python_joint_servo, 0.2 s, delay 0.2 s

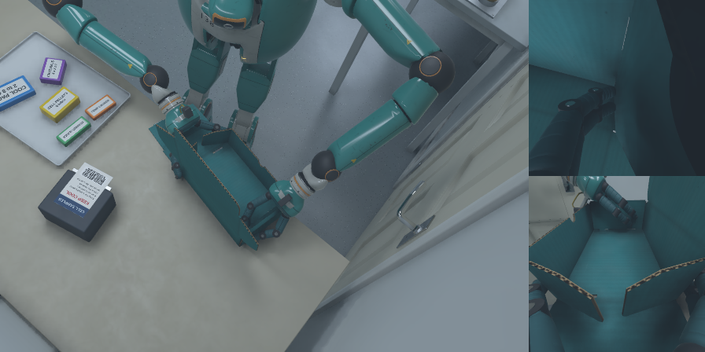R joints 57 40 -73 108 4 -21 144, 455 92 876, 45 83 -34, 88 -47 3, 126, tips 0 -91 135, 12 91 135, -12 88 137. L joints 86 76 -105 98 60 -3 -41, 589 261 887, 63 -46 -62, 44 88 -20, 19, tips 0 28 148, 12 -9 148, -12 -8 147. Torso joints 474. Base. Camera 992 248 1963, -45 0 -89, -34 93 17
right.servo_j([1.000, 0.705, -1.266, 1.891, 0.073, -0.370, 2.515])
right.gripper.move(0.126)
right.move_thumb(0.000, -0.091, 0.135)
right.move_index(0.012, 0.091, 0.135)
right.move_middle(-0.012, 0.088, 0.137)
left.servo_j([1.507, 1.332, -1.828, 1.713, 1.051, -0.050, -0.721])
left.gripper.move(0.019)
left.move_thumb(0.000, 0.028, 0.148)
left.move_index(0.012, -0.009, 0.148)
left.move_middle(-0.012, -0.008, 0.147)
torso.move(0.474)
base.move(0.000, 0.000, 0.000)

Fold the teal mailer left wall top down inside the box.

right.servo_j([1.001, 0.710, -1.265, 1.899, 0.075, -0.373, 2.514])
right.move_thumb(0.000, -0.088, 0.137)
right.move_index(0.012, 0.087, 0.138)
right.move_middle(-0.012, 0.087, 0.138)
left.servo_j([1.503, 1.332, -1.823, 1.712, 1.050, -0.051, -0.721])
left.gripper.move(0.016)
left.move_thumb(0.000, 0.025, 0.147)
left.move_index(0.012, -0.007, 0.148)
